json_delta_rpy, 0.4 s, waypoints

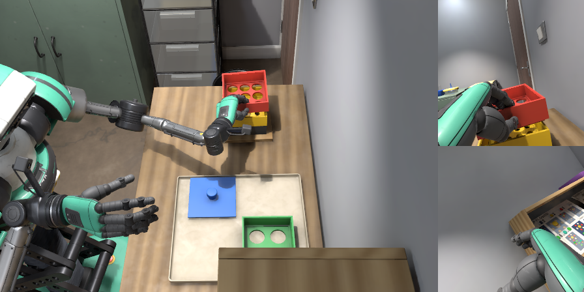R 519 -178 544, 77 63 -13, 62 -67 41, 96, tips 15 -12 123, 21 106 124, 4 106 125, -13 107 122, -28 104 102. L 624 429 152, 40 64 -66, 25 -77 -59, 2, tips 15 -41 122, 22 -60 125, 5 -55 125, -13 -57 122, -28 -64 109. Base. Camera 788 -605 1240, -16 61 -77, 98 18 -5

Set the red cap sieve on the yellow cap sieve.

{"right": {"position": {"x": -0.5, "y": -0.4, "z": 0.2}}, "left": {"position": {"x": -1.1, "y": -0.4, "z": -8.3}, "rotation": {"roll": 0.0, "pitch": 0.5, "yaw": -0.1}, "grip": 0.00, "thumb": {"thumb_x": -0.6, "thumb_y": -17.7, "thumb_z": -7.8}, "index": {"index_x": -1.3, "index_y": 10.6, "index_z": -3.8}, "middle": {"middle_x": 0.1, "middle_y": 7.0, "middle_z": -3.4}, "ring": {"ring_x": 0.0, "ring_y": 0.1, "ring_z": 0.0}, "little": {"little_x": 0.1, "little_y": 0.8, "little_z": -0.1}}, "base": {"forward": 0.0, "left": -0.2, "turn_left": 0.0}}
